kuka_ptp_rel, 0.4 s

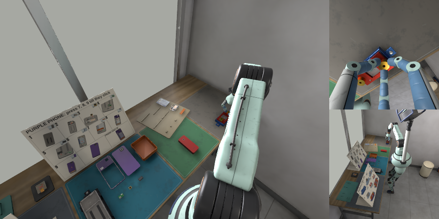R joints 69 65 60 5 54 90, 221 -613 45, 0 1 -100, -95 -30 0, 18, tips 0 -17 146, 15 8 145, -15 8 146. Torso joints 315. Base. Camera 27 154 768, 50 -47 -72, -69 -73 0

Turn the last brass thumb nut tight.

PTP_REL {A1 -0.04, A2 -0.33, A3 0.78, A4 0.01, A5 -0.87, A6 50.14}
GRIP(2.8)
SET_index({index_x -0.8, index_y 1.9, index_z 0.0})
